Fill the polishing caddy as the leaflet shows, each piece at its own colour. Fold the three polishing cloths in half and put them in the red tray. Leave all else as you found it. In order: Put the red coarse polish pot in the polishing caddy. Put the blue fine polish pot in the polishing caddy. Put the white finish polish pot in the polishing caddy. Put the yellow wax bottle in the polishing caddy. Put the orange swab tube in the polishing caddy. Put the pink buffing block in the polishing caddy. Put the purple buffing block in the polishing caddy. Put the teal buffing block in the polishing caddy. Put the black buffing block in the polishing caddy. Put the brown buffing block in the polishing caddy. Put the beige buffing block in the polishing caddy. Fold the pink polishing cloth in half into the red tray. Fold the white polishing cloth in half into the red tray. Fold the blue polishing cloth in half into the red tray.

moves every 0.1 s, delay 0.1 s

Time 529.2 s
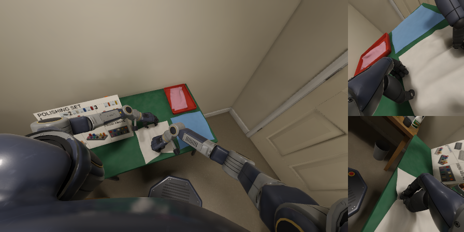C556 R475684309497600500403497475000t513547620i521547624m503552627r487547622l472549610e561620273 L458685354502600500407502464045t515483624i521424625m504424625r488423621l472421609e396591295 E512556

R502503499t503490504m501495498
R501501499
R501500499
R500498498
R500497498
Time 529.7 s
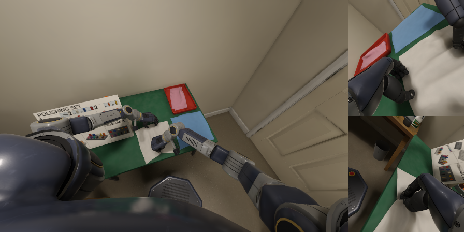C556 R475684309498600500403498475000t512545621i521546624m504553627r487547622l472549610e561620273 L458684353502600500407502464045t515483624i521424625m504424625r488423621l472421609e396590294 E512556

R500496498i500501500 Lt499500501
R500496498
R500497499m500497499
Rt504494502
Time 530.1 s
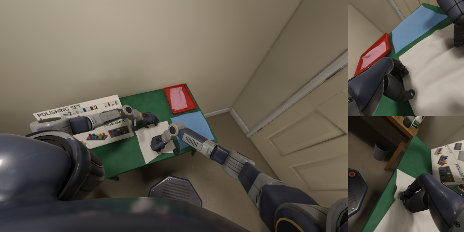C556 R475683308498600499403498475000t511542622i521544623m504550626r487547622l472549610e561620273 L458684353502600500407502464044t515483625i521424625m504424625r488423621l472421609e395590294 E512556

Rt504497502i500507502m500504499r500506500l500504500
Rt504496502i501512503m500506499r500508500l500508500
Ri501512503m500506500r500508500
Rt504496502i500509502m500502500r500505500
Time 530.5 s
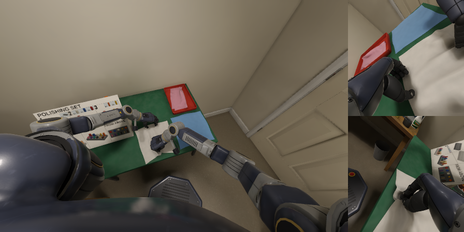C556 R475682308498600500403498475000t512540623i521549625m504554625r487553622l472554609e561620273 L458684353501600500407501464044t515483625i521424625m504424625r488423621l472421609e395590294 E512556

Ri500508501m500501500l500503500
Rt502499501i500508501 Lt499500499
Rt502500501i501506501
Rt502499500i500504499m500501500r500501500l500502500
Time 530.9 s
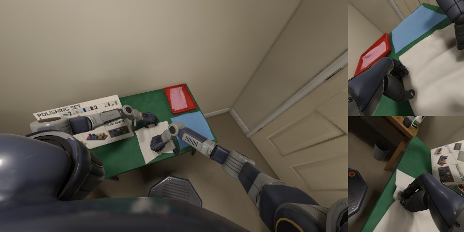C556 R475682308498600500403498475003t514537625i521553626m504556626r487556622l472558609e561620273 L458684353501600500407501464044t515483624i521424625m504424625r488423621l472421609e395590294 E512556

R500499498t502501500i500504500m500499500r500499500l500500499
Rt501500500i500503499m500501500r500502500l500502500
R500498498i500501500r500501500l500501500
R501498499500499500500t500499499i500501499m500502499r500502500l500502500
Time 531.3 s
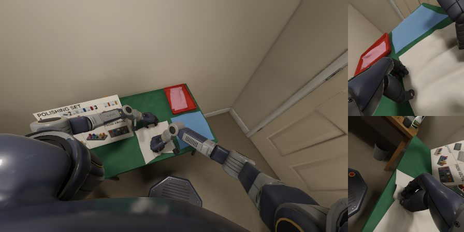C556 R474682308498600500403498475006t516536625i521557626m504556626r487557622l472559609e561620273 L458684353501600500407501464044t515483624i521424625m504424625r488423621l472421609e395590294 E512556

R501499499t500500499i500500499m500501500
R500499499t499498499i500502499m500502500r500502500l500502500
Rt499498500i500503500l500502500
R501498499m500502500r500502500
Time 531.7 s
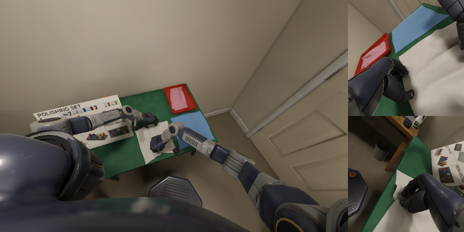C556 R474682308498600499404498474009t515535624i521558625m504559625r487559622l473561609e561620273 L458685353502600500407502464044t515483624i521424625m504424625r488423621l472421609e396590294 E512556

R501498499t500498500i500503500m500503500r500502500l500502500 Lt500500501
Rt500490500i500510500m500511500r500510500l500510500
R500500499501499500500t500486500i500514500m500514500r500513500l500511501
Rr501510500l500511500
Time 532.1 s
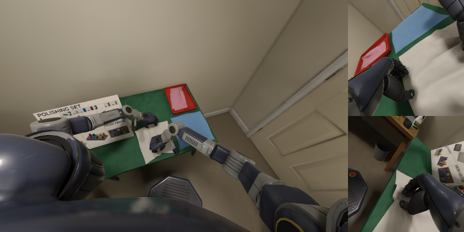C556 R474681308498600500404498474021t515529624i521565625m504565625r487565622l472567609e561620273 L458684353501600500407502464044t515483625i521424625m504424625r488423621l472421609e395590294 E512556

Rr500506500l500506500
R501499499
hold
Rr500501500l500501500
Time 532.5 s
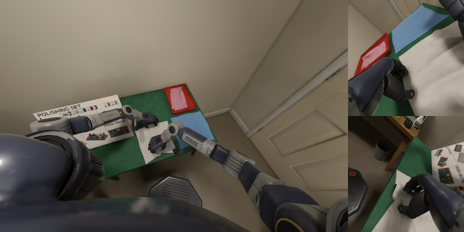C556 R474681308498600500404498473039t515520624i521574625m504574625r487574622l472576609e561620273 L458684353501600500407501464044t515483625i521424625m504424625r488423621l472421609e395590294 E512556

Lt500501499
Rt500498500i500502500m500502500r500502500l500502500
R500499499t500497500i500503500m500503500r500503500l500503500
R498499498t500498500i500502500m500502500r500502500l500502500
R497500497499500500500t500495500i500505500m500505500r500505500l500505500
R498500497t500498500i500501500m500502500r500502500l500502500
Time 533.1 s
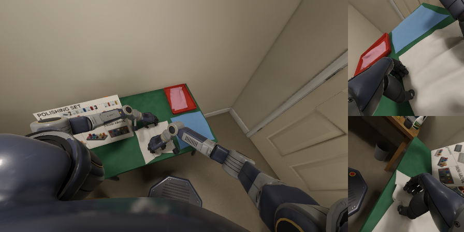C556 R474681308498600500404498473043t515518624i521576625m504576625r487576622l472578609e561620273 L458685353501600500407501464045t515483624i521424625m504424625r488423621l472421609e396590294 E512556

R498499498t500493500i500507500m500507500r500507500l501505500
Rt500498500i500501500m500501500r500501500l500501500
R499500499t500492500i500508500m500507500r500508500l500507500
R499500498
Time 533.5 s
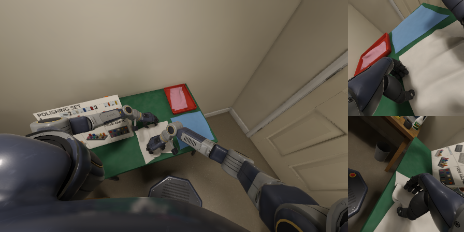C556 R473681307498600499404498473054t515513624i521581625m504582625r487582622l473583609e560620274 L458685353502600500407502464045t515483624i521424625m504424625r488423621l472421609e396590294 E512556

R499500498i500505500
R500501499l500501500
R500502499
R501503499
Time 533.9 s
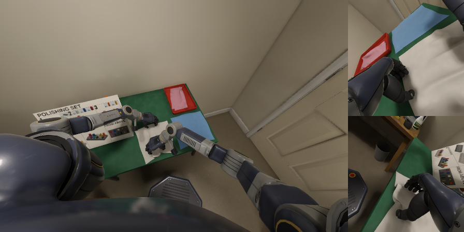C556 R472682307498600499404498473064t515507624i521586625m504586625r487587622l472589609e559620274 L458685353502600500407502464045t515483624i521424625m504424625r488423621l472421609e396590294 E512556

R501503499
R501502499
R500502498
R501502498
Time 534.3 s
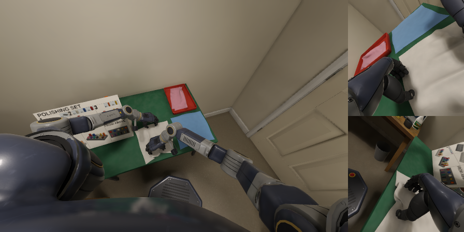C556 R472683307498600499404498473064t515507624i521586625m504586625r487588622l472589609e559620274 L458685353502600500407502464045t515483624i521424625m504424625r488423621l472421609e396590294 E512556

R501503499r501499500
R501503499
Rr501498500
Lt500500501
